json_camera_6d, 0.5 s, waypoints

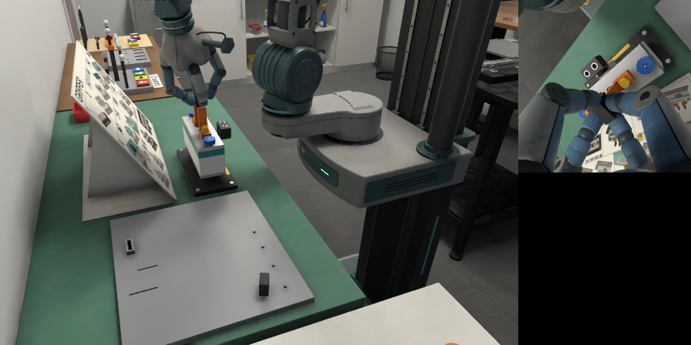R -126 -166 856, 13 64 76, -93 35 -14, 20, tips 0 -19 157, 15 0 157, 0 20 157, -14 0 157. Base. Camera 1359, -1 -85 -53
{"arm": {"position": [-0.126, -0.166, 0.856], "rotation": [0.357, 0.683, -0.637, -0.925, 0.353, -0.140], "gripper": 0.020, "thumb": [0.000, -0.019, 0.157], "index": [0.015, 0.000, 0.157], "middle": [0.000, 0.020, 0.157], "ring": [-0.014, 0.000, 0.157]}, "base": [0.000, 0.000, 0.000]}

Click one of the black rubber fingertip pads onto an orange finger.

{"arm": {"position": [-0.126, -0.165, 0.859], "rotation": [0.332, 0.627, -0.704, -0.938, 0.298, -0.178], "gripper": 0.005, "thumb": [0.000, -0.006, 0.151], "index": [-0.004, -0.001, 0.146], "middle": [0.001, -0.002, 0.145], "ring": [0.004, -0.001, 0.147]}, "base": [0.000, 0.000, 0.000]}
